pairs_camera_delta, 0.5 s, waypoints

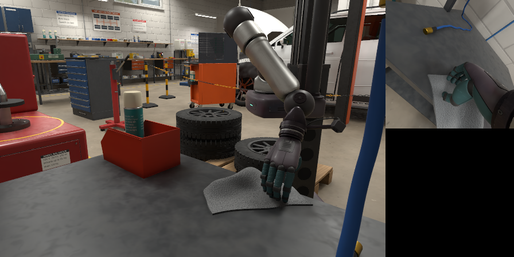R 232 162 672, -2 96 28, -53 22 -82, 33, tips 16 23 124, 21 71 125, 4 71 125, -12 72 121, -28 74 109. Camera 346, 0 -97 -26

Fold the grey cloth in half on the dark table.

position x=-11 y=-1 z=+20 rotation rx=+0.2 ry=+23.3 rz=+6.3 grip=+4 thumb thumb_x=-1 thumb_y=-4 thumb_z=+1 index index_x=+0 index_y=+1 index_z=+0 middle middle_x=+0 middle_y=+0 middle_z=+1 ring ring_x=+0 ring_y=+0 ring_z=+0 little little_x=+0 little_y=+0 little_z=+0
